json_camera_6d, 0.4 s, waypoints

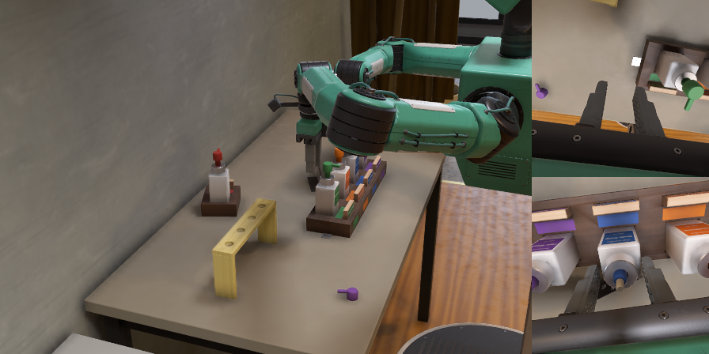R 228 -83 1882, 3 90 43, -30 41 -86, 48. L 111 -30 1591, 2 90 43, 37 -40 84, 30. Base. Camera 867, -3 -90 -43
{"right": {"position": [0.228, -0.083, 1.882], "rotation": [0.953, 0.107, -0.284, -0.302, 0.415, -0.858], "gripper": 0.048}, "left": {"position": [0.111, -0.030, 1.591], "rotation": [-0.928, -0.138, 0.345, 0.371, -0.403, 0.837], "gripper": 0.030}, "base": [0.000, 0.000, 0.000]}

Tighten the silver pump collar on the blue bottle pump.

{"right": {"position": [0.228, -0.084, 1.882], "rotation": [0.823, -0.254, 0.507, 0.567, 0.336, -0.752], "gripper": 0.048}, "left": {"position": [0.111, -0.030, 1.591], "rotation": [-0.928, -0.139, 0.345, 0.371, -0.402, 0.837], "gripper": 0.030}, "base": [0.000, 0.000, 0.000]}
